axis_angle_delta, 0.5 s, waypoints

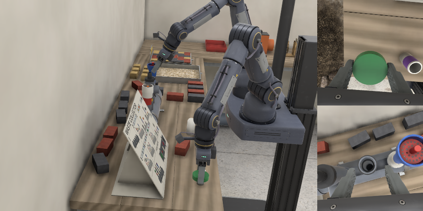R 539 -100 286, 46 -9 -88, -18 -98 0, 52. L 318 554 102, 1 1 -100, 0 -100 -1, 58. Base. Camera 415 1753 859, 5 -92 -38, -100 -7 5

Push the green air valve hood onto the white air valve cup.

right position: -11.6 -2.8 -5.8; rotation: -0.02 0.46 0.89 24.8; gripper: 4.6
left position: 4.9 -9.6 9.4; rotation: -0.69 0.71 -0.10 0.5; gripper: 4.9
base: 0.0 0.0 0.0
